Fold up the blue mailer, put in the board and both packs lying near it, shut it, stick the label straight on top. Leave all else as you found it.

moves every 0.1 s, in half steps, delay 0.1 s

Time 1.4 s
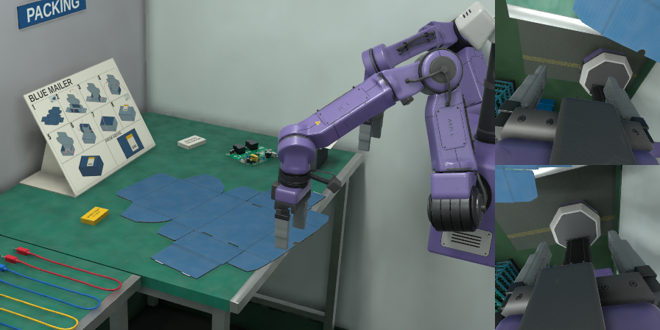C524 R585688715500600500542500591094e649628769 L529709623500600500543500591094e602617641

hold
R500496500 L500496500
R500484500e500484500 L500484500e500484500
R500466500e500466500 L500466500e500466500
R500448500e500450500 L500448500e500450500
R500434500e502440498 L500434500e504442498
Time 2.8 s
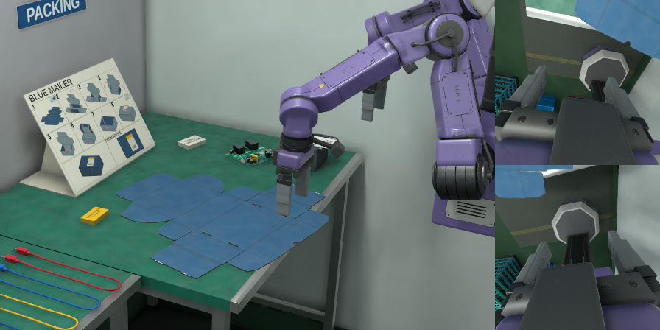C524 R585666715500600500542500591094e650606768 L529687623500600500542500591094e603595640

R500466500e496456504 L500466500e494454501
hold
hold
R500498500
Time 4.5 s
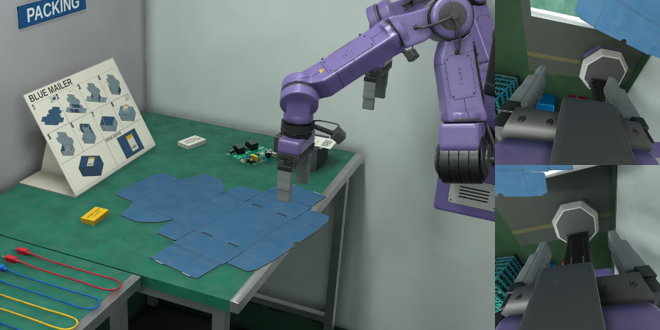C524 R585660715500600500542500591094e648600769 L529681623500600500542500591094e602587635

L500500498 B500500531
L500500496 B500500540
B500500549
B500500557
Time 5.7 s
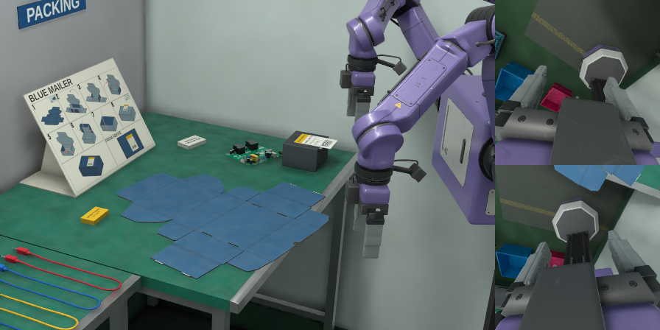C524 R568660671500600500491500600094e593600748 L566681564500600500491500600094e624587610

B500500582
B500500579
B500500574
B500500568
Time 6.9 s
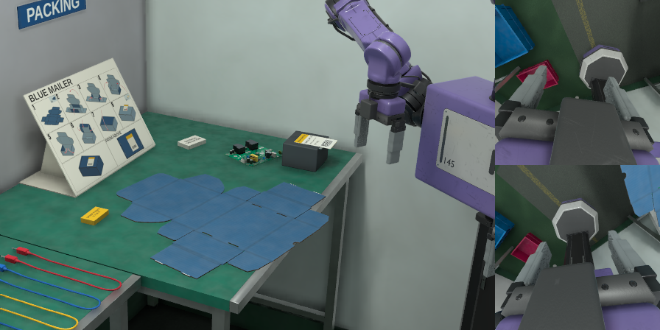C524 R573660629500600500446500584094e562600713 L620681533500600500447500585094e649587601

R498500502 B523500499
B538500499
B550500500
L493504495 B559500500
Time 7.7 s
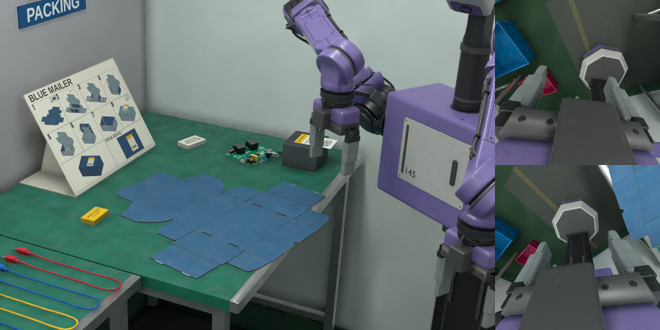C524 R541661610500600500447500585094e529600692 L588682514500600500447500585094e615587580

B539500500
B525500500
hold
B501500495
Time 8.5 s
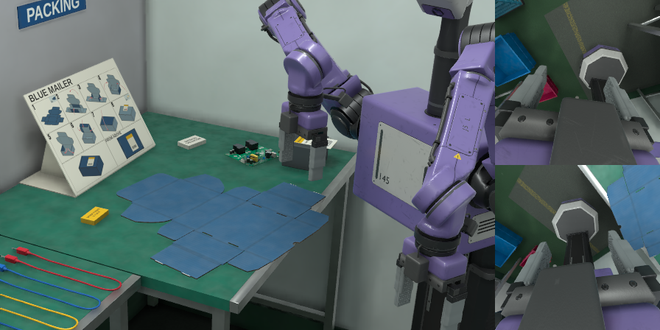C524 R528660608500600500452500588094e523600692 L569681509500600500452500588094e602587575

R498500502 B501500449
L500498502 B500500441
B500500435
B500500429
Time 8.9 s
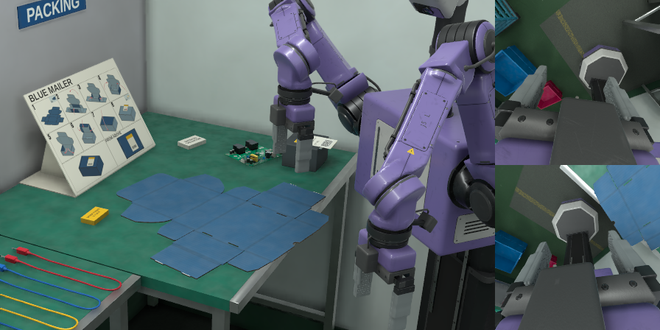C524 R525660620500600500464500593094e533600706 L552682516500600500465500593094e593587577

R498500502 B500500424
B500500419
L500500502 B500500416
R502500502 B500500415
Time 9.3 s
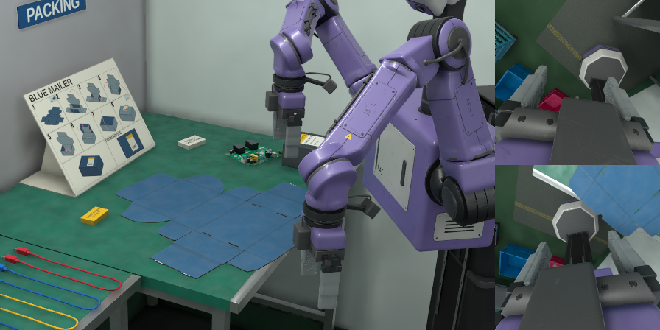C524 R524660640500600500486500599094e552600722 L527682533500600500486500599094e580587584

B500500414
B500500415
B500500416
B500500419
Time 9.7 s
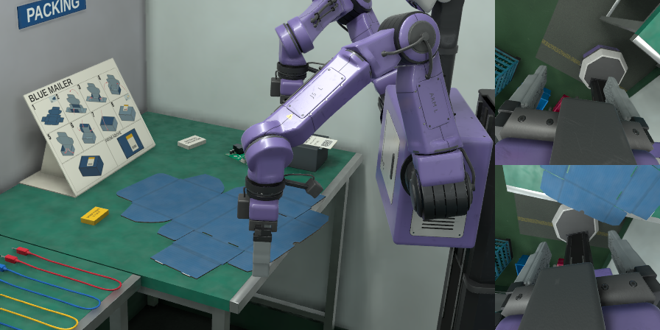C524 R528660662500600500510500599094e575600735 L505682557500600500511500599094e569587593

B500500423
B500500428
B500500434
B500500440
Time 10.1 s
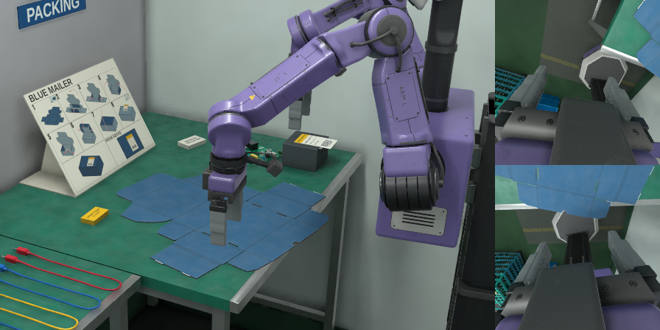C524 R537660680500600500532500595094e597600741 L491681583500600500532500595094e562587604

L500500498 B500500448
B500500457
R500500498 B500500466
L500500496 B500500475
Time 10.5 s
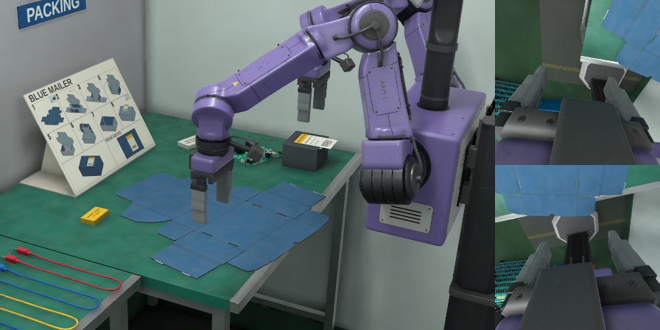C524 R544660691500600500545500589094e611600742 L485681601500600500545500589094e558587611

B500500484
R498500498 L500500496
hold
hold
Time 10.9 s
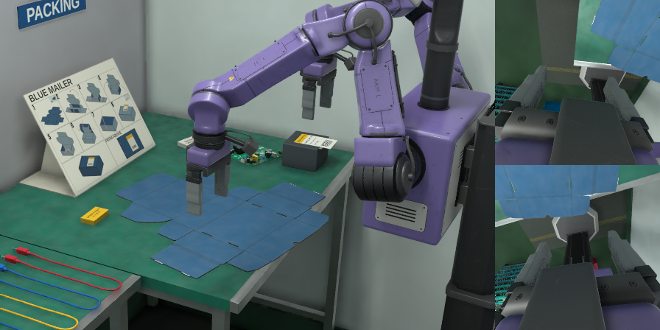C524 R546660693500600500549500587094e614600742 L484681605500600500549500587094e557587612

hold
hold
hold
L502502500
L510514503497504494500
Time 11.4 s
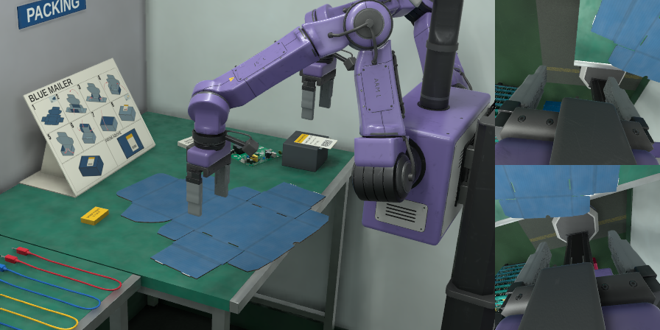C524 R546660693500600500548500587094e614600742 L484681605500600500549500587094e557587612

L527536507492512483500e478504498
L549562514485524470500e460506493
L570584518480534460500e443510487
L592600519475548451500e427516488
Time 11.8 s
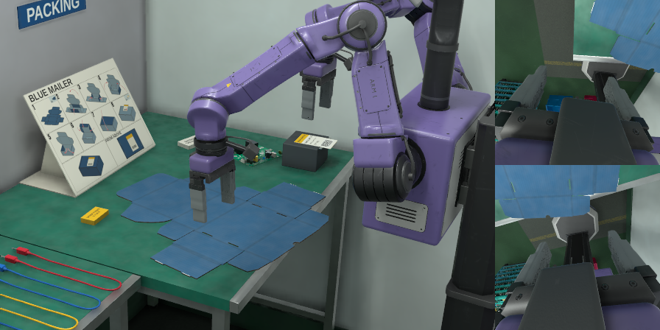C524 R546660693500600500548500587094e614600742 L490689607512599493557499582094e553588612

L609606518472558444500e413522486
L623606520473570441500e399532482
L626600522475582441500e390542477
L622592526482592444500e384554473
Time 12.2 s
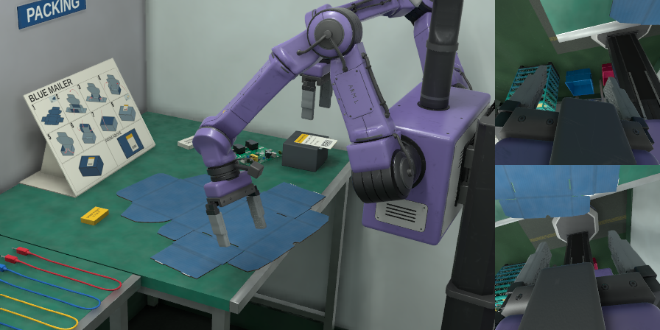C524 R546660693500600500548500587094e614600742 L508706610535588470580488559094e538592609

L611580535492598451500e383566466
L595570549503600460500e386576461
L577560567517598472500e390582455
L558550589532592486500e399588450
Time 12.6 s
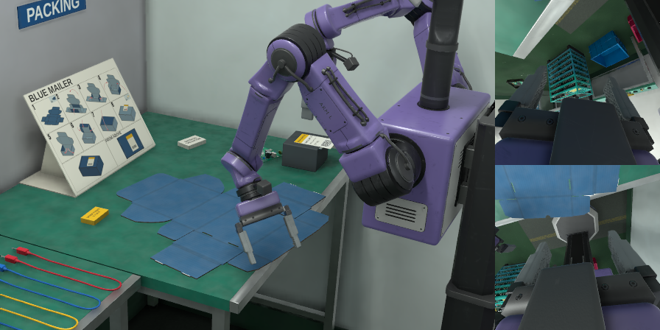C524 R546661693500600500548500587094e614600742 L524718616533578448594467511094e520603604

L540536607545582495500e412590446
L524522624554570504500e422592443
L509506632559556513500e434590440
L495490632562542517500e446584442
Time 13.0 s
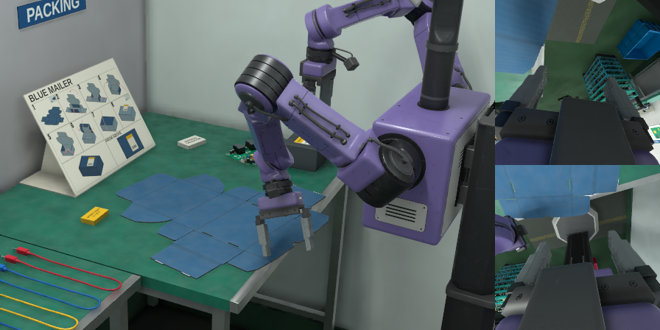C524 R546660693500600500548500587094e614600742 L530723634514590459588470464094e507617596

L484478625560528521500e456576443
L475468612556518520500e468566448
L471464593548510520500e477556457
L472466571538506516500e484544464
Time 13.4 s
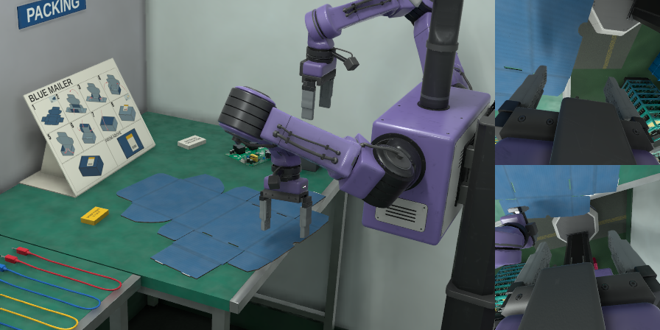C524 R546661693500600500548500587094e614600742 L527719652500599487584493446094e501628588

L478474548527502511500e489530473
L487484527517500508500
hold
hold
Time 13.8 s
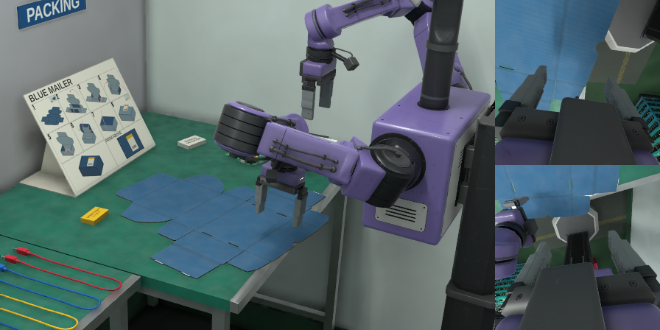C524 R546660693500600500548500587094e614600742 L524716658494600499584505445094e500631585

hold
hold
R476534499491502505460 L500504500
R450570498483504510460 L500508500
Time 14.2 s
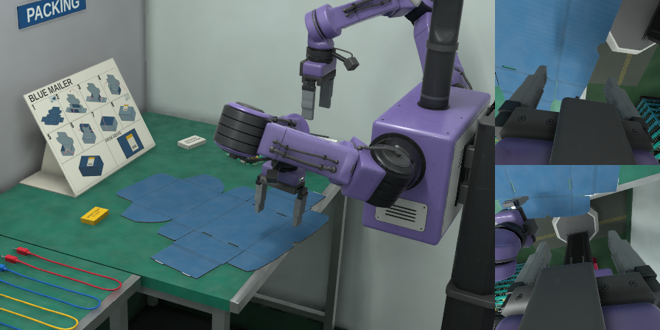C524 R545661693499600499549501587080e614600742 L524716658494600500584505446094e500632585

R428602500476506515460e453556539 L500512500
R417612501474506517460e449566542 L498514502
R416614498474508519460e449570542 L500514500
R418614499472508519476e451572539 L500514500
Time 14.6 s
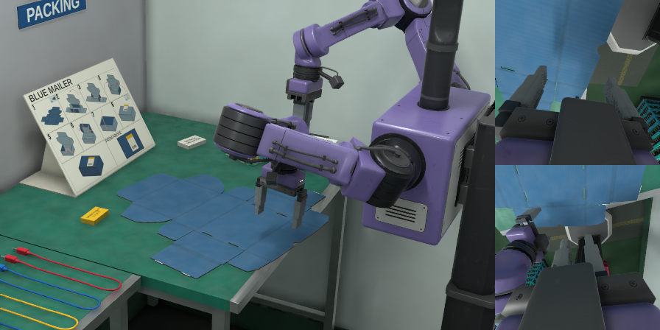C524 R534677693492599487551516585014e606609748 L524718659494600500584505446094e499633585

R418614497472508519500e452576535 L500514498500502498500
R418614499472508519500e452580531 L500514498
R418614499473508521500e453584527 L500514500
R415614500473508521500 L500512500
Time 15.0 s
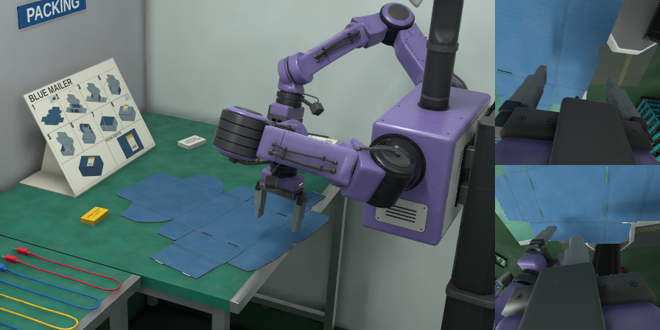C524 R519697692480594471552535578000e598621753 L524720658495600500583504445094e499634585

R417614501473508521500 L500514500
R417614501472508519500 L500514500
R421614501474506519500 L500516500
R427614502476506517500e461608506 L498522500
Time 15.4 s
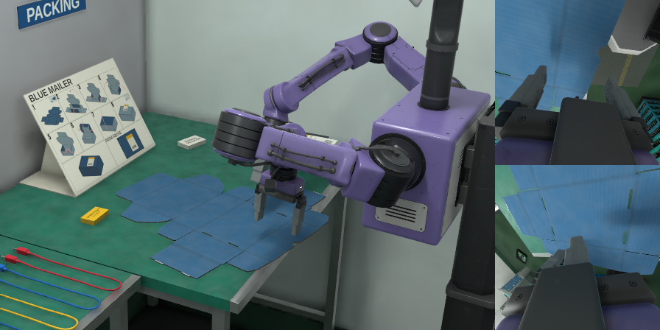C524 R508713692472587460551549571000e590635755 L524722658495600500583504445094e498635586

R445610502482506514500e471594503 L498536502
R468602500e478582499 L496548502
R486586500e484556496 L498552502498500500500
R494566499 L498544502
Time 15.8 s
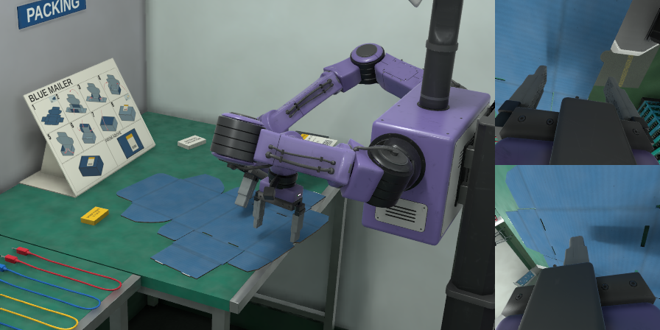C524 R501729692466582454550557566000e586649755 L523728659495600500583504445094e498639588

R498540500500500502500 L500528500
L500514500
hold
hold
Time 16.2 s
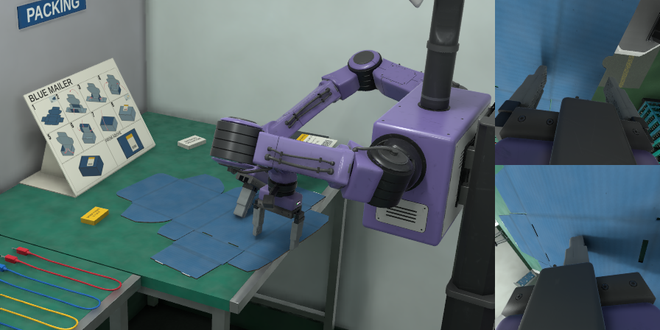C524 R501733692465582454549558565000e585651755 L523732659495600499583504445094e497641589

hold
hold
R500514500 L498508500
R500518500 L496516502
L489516507
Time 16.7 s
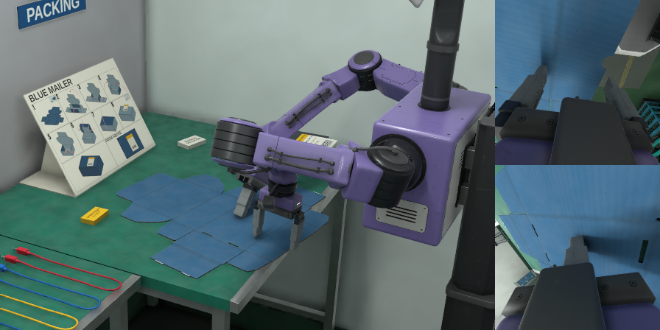C524 R501733692465581454549558565000e585651755 L523733659495600499583504445094e497641590

L483510512
L483502512
L487498509502500498500
L489494507513500495500
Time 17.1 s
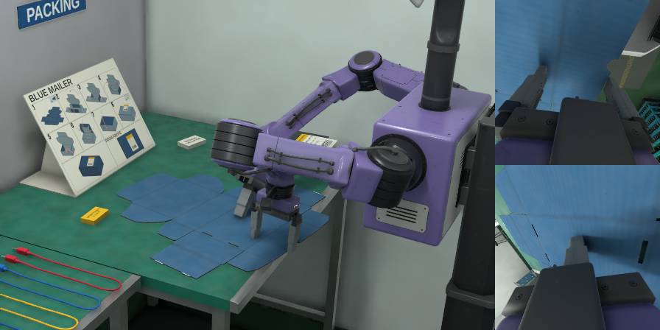C524 R501733692464581454549558565000e585651755 L522734660495600499583503445094e497642591

L489494507523498489500e497524435
L489492507530498483500e500534415
L489492507532500482500
L493492511526512485500
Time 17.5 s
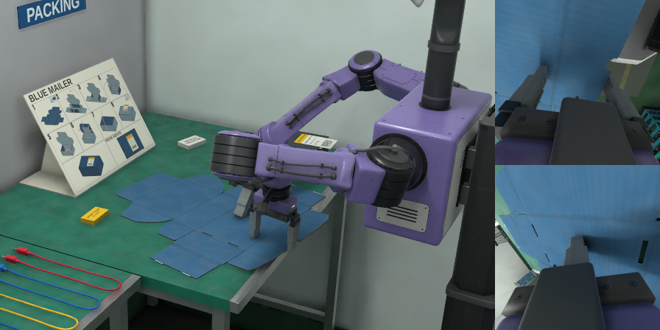C524 R501733692464581454549558565000e585651755 L522733660503599511583503445094e497646580

L494488513515524492500
L492474517508522497500
L486458517
L480448516502502500500
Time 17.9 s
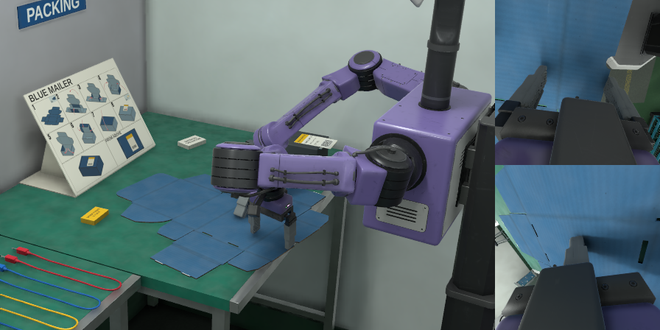C524 R501733692464581454549558565000e585651755 L521729662509598518577504437094e497646576

L474446515500494500500
L465448520500492500500e504480504
L461454526500492500500e501484506
L454460531502494504500e500486514
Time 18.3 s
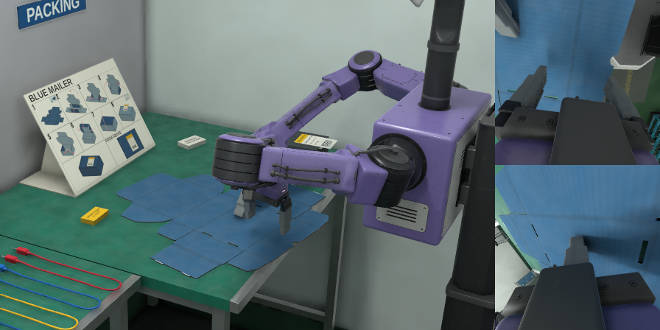C524 R501733692464581454549558565000e585651755 L517721665508598518579505439094e498643576

L448466536503496510500e500482518
L443474540502496518500e499484526
L443488540504498521500
L458514529501498512500
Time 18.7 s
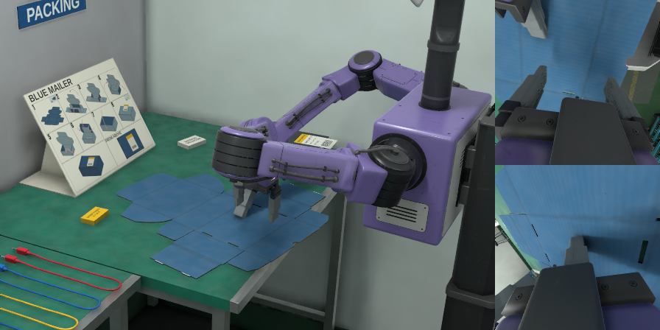C524 R501733692464581454549558565000e585651755 L509717670500598519580511441094e498640580

L476542515498500504500
L494566503495500493500
L500576500491502489500
L502574498491502487500e493542527
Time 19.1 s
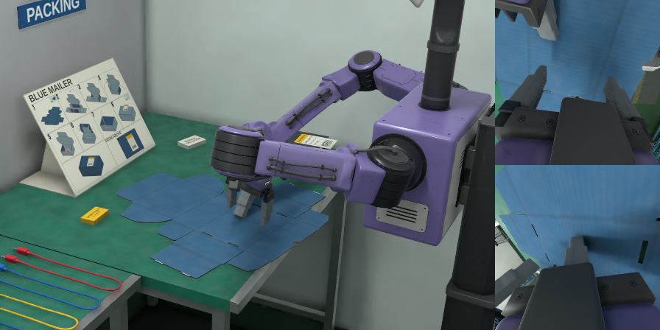C524 R501733692464581454549558565000e585651755 L507724672500599517580510441094e497643584

L502568500491502487500
L500560500491502489500
L498550502493502491500
L498534502495502493500
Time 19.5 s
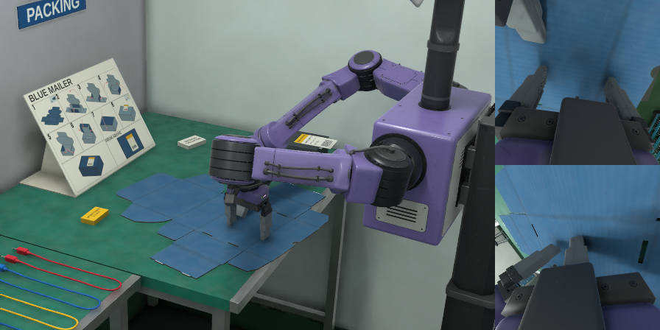C524 R501733692464581454549558565000e585651755 L507734672507599512580502439094e496649588

hold
hold
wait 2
L498496498502500502500
L507476491506500505500
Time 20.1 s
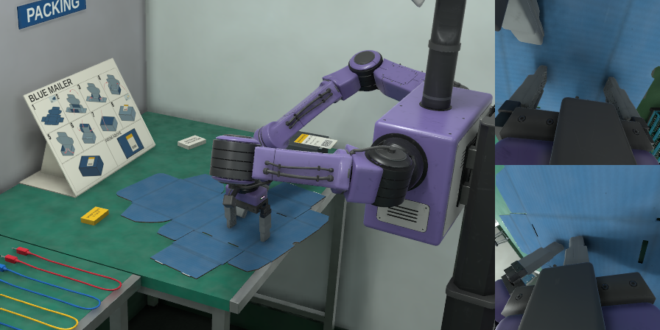C524 R501733692464581454549558565000e585651755 L507734672508599511579500439094e496649589

L535468472511500509500e504484448
L566470449519502512500e507484420
L592480432523504513500e512492411
L597492429523506513500e514500411
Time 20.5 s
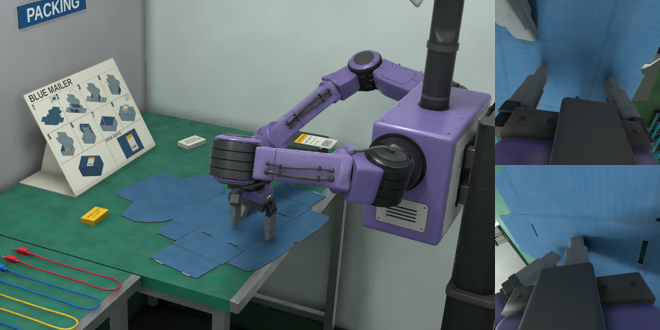C524 R501733692464581454549558565000e585651755 L513730667503599517579508439094e497646579

L574516448
L539536472
L502538498
L480524514
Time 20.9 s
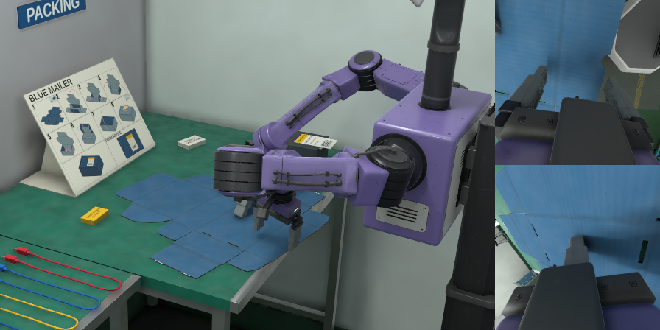C524 R501733692464581454549558565000e585651755 L524732659499597525577517439094e498648573

L478502516
L483484512
L485466510
L480452514502498500500
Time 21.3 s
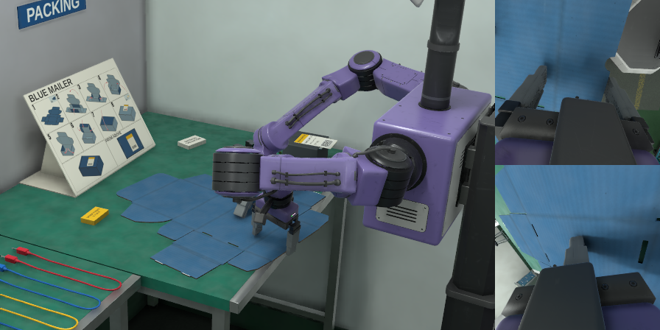C524 R501733692464581454549558565000e585651755 L523733661500597524577516438094e498647574

L474442517502496502500e505476491
L465438522504492502500
L459440527502492502500
L452446533502492502500
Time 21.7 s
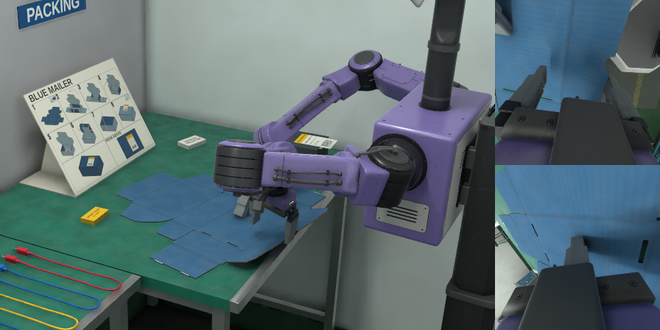C524 R501733692464581454549558565000e585651755 L520724662500597524578515440094e499643572

L445456538500494502500
L441468544496496504500
L436480547494496503500
L438494545493498505500e494494552
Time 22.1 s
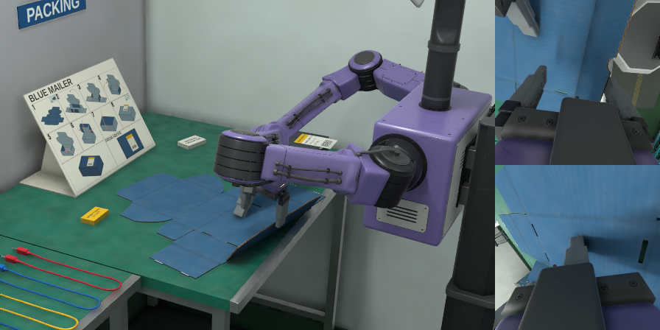C524 R501733692464581454549558565000e585651755 L512717668499598522580514441094e498639577

L454520535494498503500e491510539
L474546519494500499500
L489566507493500493500
L496576500491502491500
